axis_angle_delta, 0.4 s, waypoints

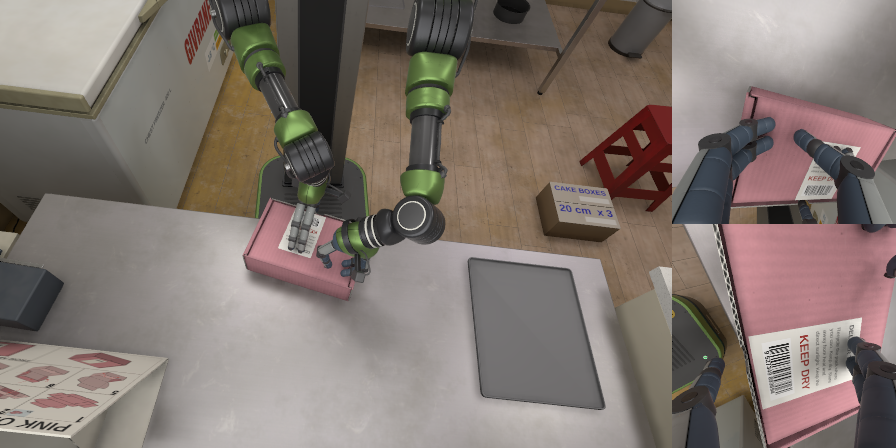R 489 -28 843, 31 -9 -95, 90 -29 32, 126, tips 0 -75 145, 12 75 146, -12 76 146. L 607 38 876, 0 -24 -97, -11 -96 24, 20, tips 0 19 145, 12 -18 147, -12 -18 147. Base. Camera 955 -34 1624, -51 8 -85, 2 100 8

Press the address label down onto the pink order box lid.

right position: 0.9 -0.3 -0.5; rotation: 0.07 0.76 0.64 1.2; thumb: 0.0 -0.1 0.0; index: 0.0 -0.4 0.2; middle: 0.0 -0.3 0.1
left position: -0.1 0.1 -0.8; rotation: 0.27 -0.95 -0.14 0.2; gripper: 3.4; thumb: 0.0 0.0 0.0; index: 0.0 -1.4 0.3; middle: 0.0 -1.1 0.2
base: 0.0 0.0 0.0
